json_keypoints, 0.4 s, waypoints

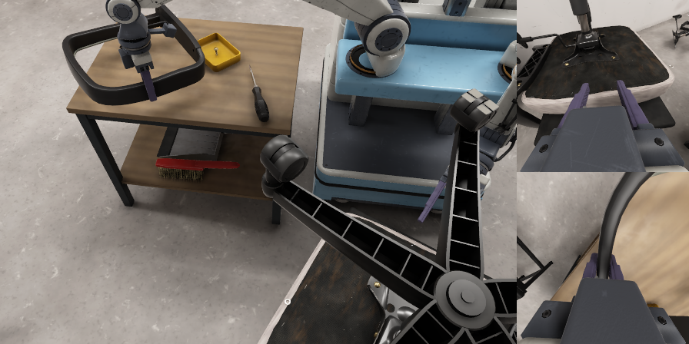R 427 -727 584, 1 0 -100, -84 -55 -1, 18. L 679 -39 526, 79 -45 -42, -49 -87 0, 50. Camera 1137 -346 1288, -58 -9 -81, -14 99 -1
{"right": {"points": [425.8, -726.9, 703.5, 443.1, -716.4, 583.7, 411.1, -737.4, 583.4]}, "left": {"points": [583.7, 14.8, 575.7, 661.7, -69.3, 525.8, 696.0, -8.3, 525.9]}}

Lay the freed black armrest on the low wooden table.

{"right": {"points": [424.1, -723.0, 674.8, 432.5, -719.3, 554.7, 415.8, -730.3, 554.9]}, "left": {"points": [583.8, 14.9, 576.2, 661.8, -69.1, 526.3, 696.1, -8.1, 526.4]}}
